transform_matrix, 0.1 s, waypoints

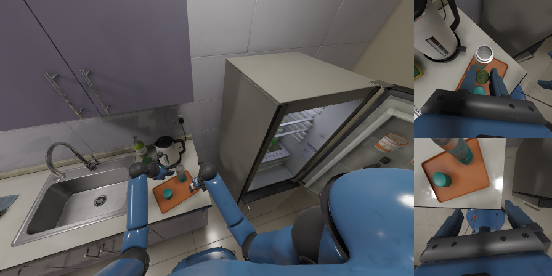R 448 -78 185, 21 14 -97, 18 -98 -10, 94. L 575 70 213, 35 -49 -80, -82 -58 0, 32. Base. Head -16 46. Camera 108 -22 922, 67 -19 -72, -27 -96 0
right matrix: 0.960 0.184 0.213 0.448 0.157 -0.978 0.137 -0.078 0.233 -0.098 -0.967 0.185; gripper: 0.094
left matrix: 0.459 -0.816 0.350 0.575 -0.653 -0.577 -0.491 0.070 0.603 -0.003 -0.798 0.213; gripper: 0.032
base: 0.000 0.000 0.000
head: -0.278 0.799

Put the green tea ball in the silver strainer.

right matrix: 0.960 0.184 0.213 0.448 0.157 -0.978 0.138 -0.078 0.233 -0.099 -0.967 0.185
left matrix: 0.459 -0.816 0.352 0.598 -0.652 -0.578 -0.491 0.037 0.604 -0.004 -0.797 0.208; gripper: 0.030
base: 0.000 0.001 0.000
head: -0.266 0.803
